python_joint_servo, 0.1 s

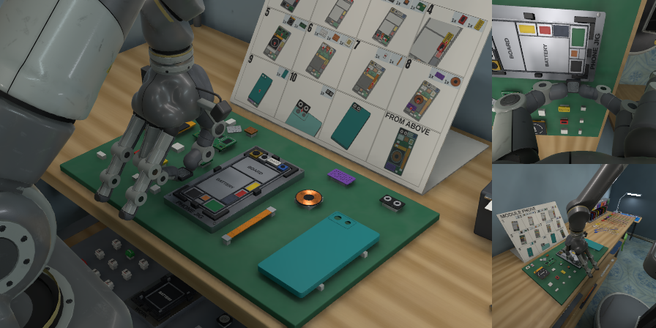R joints 3 38 46 118 -54 48 -129, 445 270 50, 0 0 -100, -100 -9 0, 15, tips 0 -22 158, 30 121 160, 0 17 160, -30 118 162. Torso joints 777. Base. Camera -72 -533 692, 52 65 -55, 77 -63 -2
arm.servo_j([0.056, 0.659, 0.798, 2.060, -0.945, 0.838, -2.243])
arm.gripper.move(0.015)
arm.move_thumb(0.000, -0.022, 0.158)
arm.move_index(0.030, 0.121, 0.160)
arm.move_middle(0.000, 0.017, 0.160)
arm.move_ring(-0.030, 0.118, 0.162)
torso.move(0.777)
base.move(0.000, 0.000, 0.000)

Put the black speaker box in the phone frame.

arm.servo_j([0.101, 0.645, 0.794, 2.100, -0.944, 0.812, -2.261])
arm.gripper.move(0.012)
arm.move_thumb(0.000, -0.020, 0.157)
arm.move_middle(0.000, 0.015, 0.159)
arm.move_ring(-0.030, 0.119, 0.162)
